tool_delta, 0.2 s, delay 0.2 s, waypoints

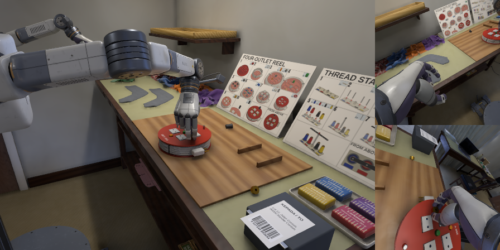R 17 354 751, 1 100 0, -13 0 -99, 13, tips 15 32 124, 24 60 125, 6 60 125, -10 43 56, -22 42 51. L -481 195 1263, 10 93 -36, -95 -2 -32, 27, tips 15 -14 124, 21 -77 125, 6 -34 76, -9 -32 67, -20 -34 61. Base. Camera 1225, 0 39 92, 100 0 0

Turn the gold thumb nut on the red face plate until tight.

R500500500500499488509t500494500i500506500m500506500r500500500l500500500 L501499500500500500501t499500500i500500500m500500500r500501501l501500501 B499500500
